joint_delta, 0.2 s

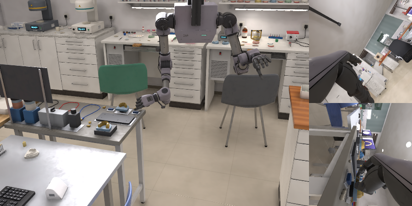R joints -20 -2 81 -89 -66 58, 290 -407 37, -23 -83 -51, 87 -41 27, 5, tips 14 31 125, 21 59 125, 5 43 68, -12 41 61, -27 38 55. L joints 0 18 125 0 -35 0, 559 338 376, 80 19 -57, -60 25 -76, 96, tips 15 12 123, 26 -105 124, 5 -106 125, -16 -106 122, -40 -102 103. Torso joints 719. Base. Camera 2286 -148 958, -91 -6 -40, -5 100 -3

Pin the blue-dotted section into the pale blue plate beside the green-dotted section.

R481507545537531447495t501506499i500495498m500500500r500500501l500500501 L500499500500500500500i500500500m500500500 B500500500
